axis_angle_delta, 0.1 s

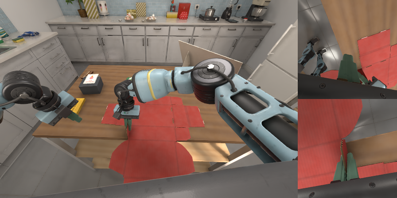R 437 60 37, -31 6 -95, 16 99 2, 2. L 442 259 142, 14 -19 -97, 77 -60 23, 0. Base. Head -7 46. Camera 148 -9 534, 69 -8 -72, -11 -99 0

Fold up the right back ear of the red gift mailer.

right position: 0.0 -0.1 -0.3; rotation: -0.75 -0.40 0.53 0.2; gripper: 0.0
left position: 0.0 0.0 0.0
base: 0.0 0.0 0.0
